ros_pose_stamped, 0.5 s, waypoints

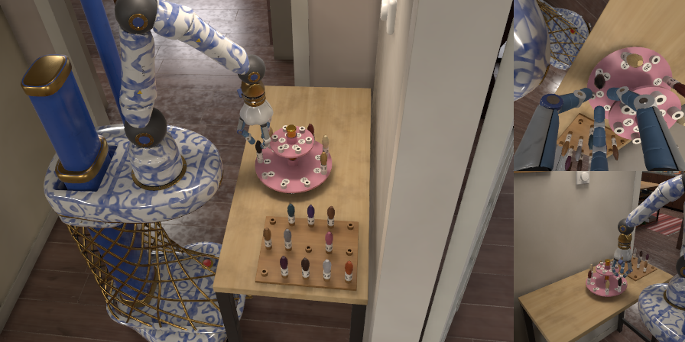R 341 108 965, 0 1 -100, 99 11 0, 26, tips 0 -21 147, 18 11 147, -18 11 147. Base. Camera 601 -1028 2070, -16 67 -73, 99 15 -9
pose: {position: {x: 0.3407, y: 0.1084, z: 0.9653}, orientation: {x: -0.667, y: -0.745, z: -0.004, w: 0.001}}
gripper: {position: 0.0262}
thumb: {thumb_x: 0.0000, thumb_y: -0.0210, thumb_z: 0.1467}
index: {index_x: 0.0184, index_y: 0.0109, index_z: 0.1471}
middle: {middle_x: -0.0181, middle_y: 0.0105, middle_z: 0.1467}
base: {forward: 0.0000, left: 0.0000, turn_left: 0.000}

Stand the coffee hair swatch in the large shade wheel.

pose: {position: {x: 0.4128, y: -0.0326, z: 0.9847}, orientation: {x: -0.578, y: -0.816, z: -0.003, w: -0.001}}
gripper: {position: 0.0261}
thumb: {thumb_x: 0.0000, thumb_y: -0.0208, thumb_z: 0.1467}
index: {index_x: 0.0178, index_y: 0.0105, index_z: 0.1471}
middle: {middle_x: -0.0175, middle_y: 0.0100, middle_z: 0.1467}
base: {forward: 0.0000, left: 0.0002, turn_left: 0.000}
